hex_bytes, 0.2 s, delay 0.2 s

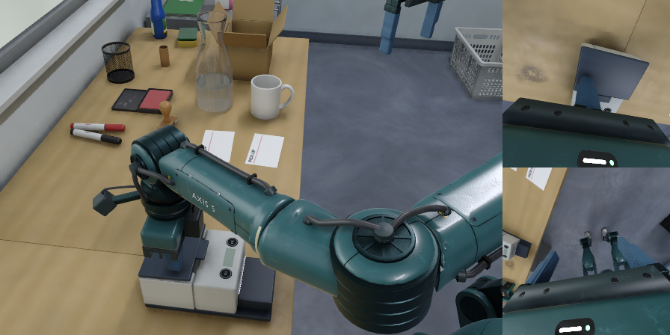R 291 330 788, 0 100 0, 79 0 61, 110. L -106 552 449, -1 100 1, 12 -1 99, 0. Camera 660, 1 63 78, 100 -2 0

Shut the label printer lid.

8008008008008008000007F88027E1800800800FFF
